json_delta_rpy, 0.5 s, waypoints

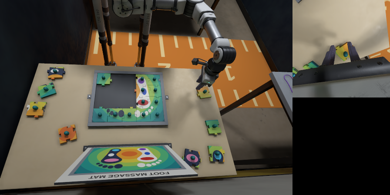R 613 407 76, 0 -2 -100, -96 27 -1, 36. Base. Camera 999 29 711, -43 13 -89, 5 99 12

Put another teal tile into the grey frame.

{"arm": {"position": {"x": 13.4, "y": 60.6, "z": -14.2}, "rotation": {"roll": 0.5, "pitch": 0.0, "yaw": -1.0}}}
